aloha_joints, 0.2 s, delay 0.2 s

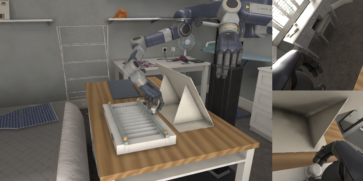R joints 9 73 -99 57 -62 72 87, 446 32 80, 0 -1 -100, -66 75 0, 31, tips 15 23 124, 24 69 125, 5 68 125, -10 43 56, -22 42 51. L joints 85 97 -74 122 67 -94 80, 399 379 327, 0 0 -100, -70 -71 0, 21, tips 14 -29 124, 24 -65 126, 6 -65 125, -10 -40 66, -21 -39 60. Torso joints 638. Base. Camera 966 837 490, -44 -84 -31, -88 47 -2
[1.486, 1.693, -1.295, 2.126, 1.177, -1.642, 1.390, 0.22, 0.014, -0.029, 0.124, 0.024, -0.065, 0.126, 0.006, -0.065, 0.125, -0.010, -0.040, 0.066, -0.021, -0.039, 0.060, 0.166, 1.265, -1.726, 0.989, -1.075, 1.248, 1.515, 0.32, 0.015, 0.023, 0.124, 0.024, 0.069, 0.125, 0.005, 0.068, 0.125, -0.010, 0.043, 0.056, -0.022, 0.042, 0.051, 0.638, 0.000, 0.000, 0.000]

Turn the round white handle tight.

[1.487, 1.693, -1.294, 2.128, 1.179, -1.643, 1.390, 0.22, 0.015, -0.029, 0.124, 0.024, -0.065, 0.126, 0.006, -0.065, 0.125, -0.010, -0.040, 0.066, -0.021, -0.039, 0.060, -0.201, 1.302, -1.745, 0.552, -1.110, 1.716, 0.774, 0.33, 0.015, 0.023, 0.124, 0.024, 0.071, 0.125, 0.007, 0.071, 0.125, -0.010, 0.042, 0.060, -0.022, 0.040, 0.055, 0.638, 0.000, 0.000, 0.000]
